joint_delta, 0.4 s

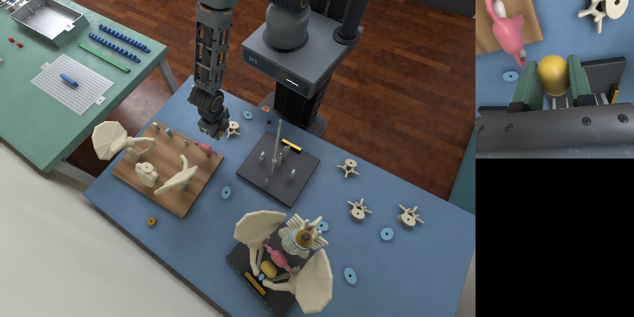R joints -3 41 116 -2 24 -93, 453 15 154, -2 -2 -100, -99 -13 3, 31. Torso joints 582. Base. Camera 696 382 868, -26 -31 -91, -65 76 -7

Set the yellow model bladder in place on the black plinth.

R319443599513443679470 B500500500
